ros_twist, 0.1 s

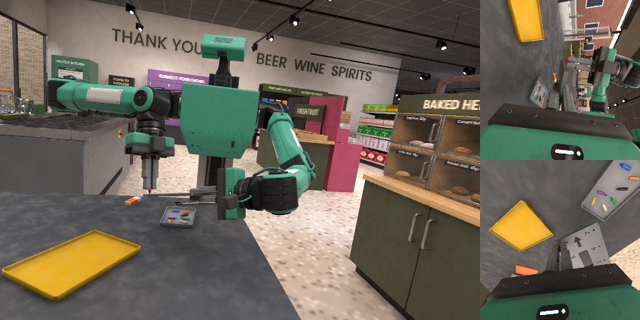R 663 -129 136, 32 12 -94, -66 74 -13, 5. L 692 -12 132, -46 -85 -25, -31 -11 94, 6. Camera 1326 49 343, -98 5 -18, 3 99 11

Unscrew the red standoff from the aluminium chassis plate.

right_twist: {linear: {x: -0.002, y: -0.008, z: 0.004}, angular: {x: 0.13, y: 0.05, z: -0.24}}
right_gripper: {position: 0.020}
left_twist: {linear: {x: 0.000, y: 0.000, z: 0.000}, angular: {x: 0.00, y: 0.00, z: 0.00}}
left_gripper: {position: 0.000}
